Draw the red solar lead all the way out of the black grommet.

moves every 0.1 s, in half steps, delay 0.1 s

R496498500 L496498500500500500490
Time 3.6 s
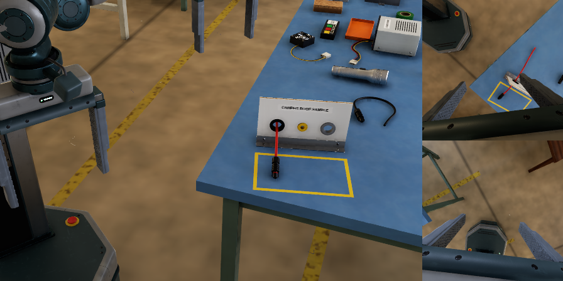C536 R445626393500600500418500443128e360571396 L508627519500600500582500557128e487566602

L507510487502506500500
L521528468504516502486
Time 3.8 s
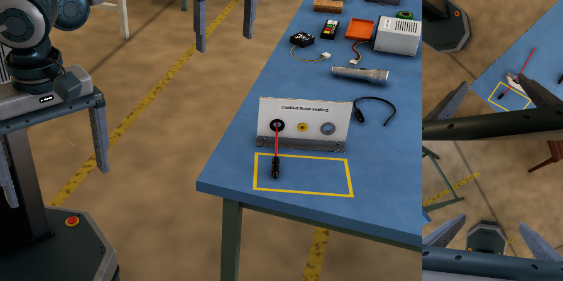C536 R445626393500600500418500443128e360571396 L508627519500600500582500557118e487566602

L539548444508526501500
L552562429510532503487
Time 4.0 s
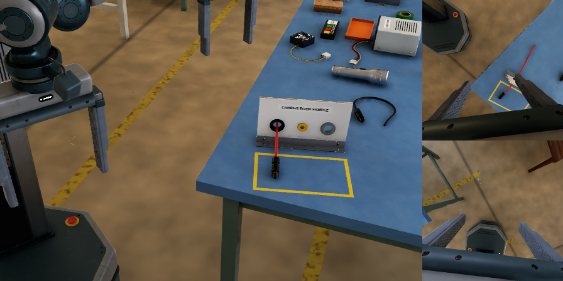C536 R445626394500600500418500443128e361571396 L510630516499600502585500553106e489565599

L557570419512536501500
L559574416510536501487
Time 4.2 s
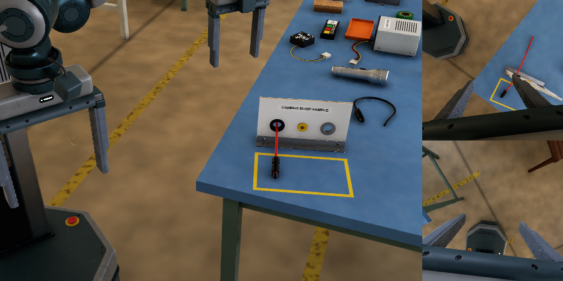C536 R445626393500600500418500443128e361571396 L516637508498600507591499542093e494562586

L559574416510538501500
L561574418510538501484
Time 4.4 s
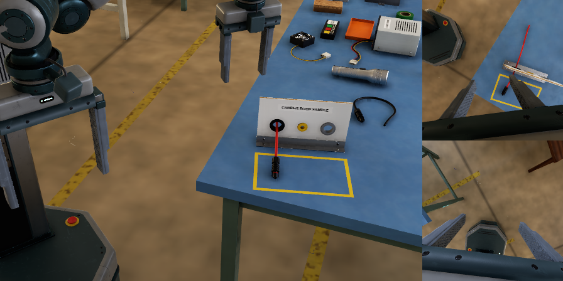C536 R445626393500600500418500443128e360571396 L521643501498599510595498532080e497561575

L561574418510540501500
L561576418512542501492
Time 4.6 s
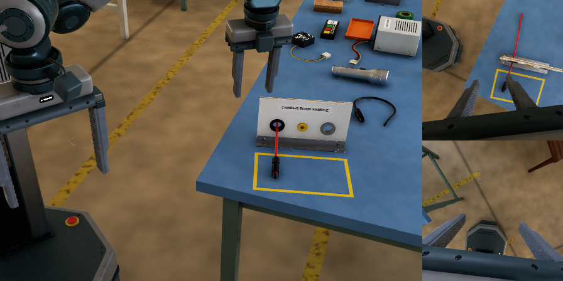C536 R445626393500600500418500443128e360571396 L527649495499599514598498521064e500562563

L559580422512542501500
L556588431512542501500
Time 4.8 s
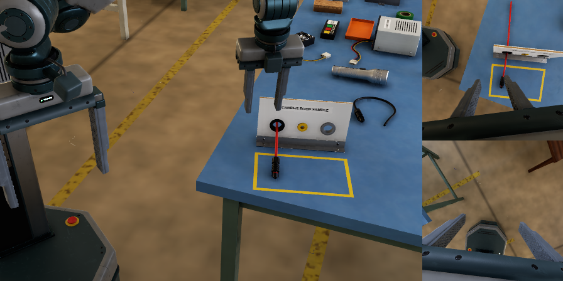C536 R445626393500600500418500443128e360571396 L531654489499598517599498512056e502563558

L544592452510538501500
L528590481508532501500
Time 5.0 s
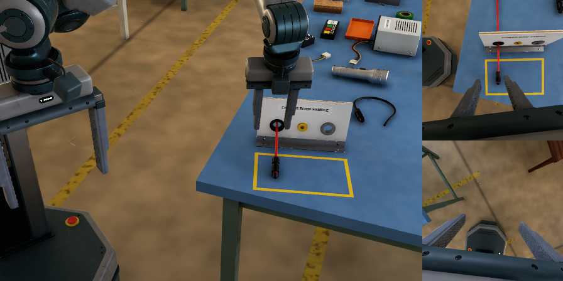C536 R445626393500600500418500443128e360571396 L537664483501597522600500497056e505568542

L514568501504522500500
L505538508
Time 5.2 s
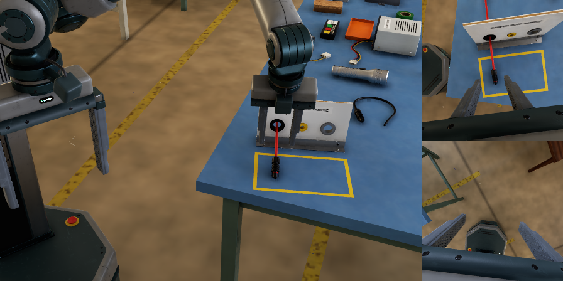C536 R445626393500600500418500443128e360571396 L538670482502597524600500491056e506570540

L498512504500506498500
hold
